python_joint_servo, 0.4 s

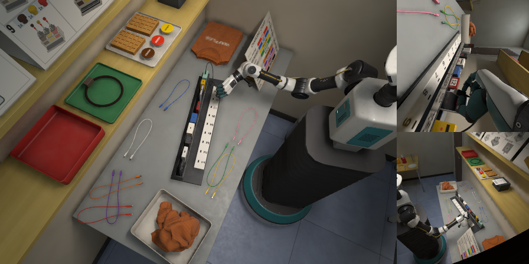R joints 21 19 86 66 -61 -110, 612 -237 134, 79 4 -61, 4 99 12, 5, tips 19 33 106, 19 59 108, 6 45 63, -10 43 56, -22 42 51. Torso joints 441. Base. Camera 564 646 1352, 7 -45 -89, -98 -20 2
arm.servo_j([0.374, 0.331, 1.502, 1.150, -1.061, -1.919])
arm.gripper.move(0.005)
arm.move_thumb(0.019, 0.033, 0.106)
arm.move_index(0.019, 0.059, 0.108)
arm.move_middle(0.006, 0.045, 0.063)
arm.move_ring(-0.010, 0.043, 0.056)
arm.move_little(-0.022, 0.042, 0.051)
torso.move(0.441)
base.move(0.000, 0.000, 0.000)

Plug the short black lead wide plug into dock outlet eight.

arm.servo_j([0.373, 0.346, 1.411, 1.282, -0.928, -2.293])
arm.gripper.move(0.000)
arm.move_thumb(0.019, 0.041, 0.102)
arm.move_index(0.020, 0.049, 0.103)
arm.move_little(-0.021, 0.041, 0.051)
